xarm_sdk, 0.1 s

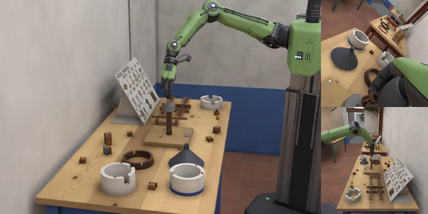R 553 -478 1029, 8 -8 -99, 90 44 3, 15, tips 15 31 124, 23 63 125, 7 60 125, -10 43 56. Base. Camera 2118 604 1643, -76 -55 -34, -58 81 0
arm.set_servo_cartesian([552.9, -477.8, 1029.4, 178.0, 6.1, 116.1])
arm.set_gripper_position(134)
arm.move_thumb(15.3, 31.3, 124.1)
arm.move_index(23.4, 63.1, 125.5)
arm.move_middle(6.5, 59.7, 125.0)
arm.move_ring(-9.9, 42.7, 55.7)
base.move(0.0, 0.0, 0.0)

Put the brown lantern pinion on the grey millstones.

arm.set_servo_cartesian([552.9, -478.1, 1026.2, 178.0, 6.1, 115.1])
arm.set_gripper_position(3)
arm.move_thumb(16.1, 41.1, 121.8)
arm.move_index(22.4, 55.1, 122.5)
arm.move_middle(6.3, 56.9, 124.3)
base.move(0.1, 0.0, 0.0)
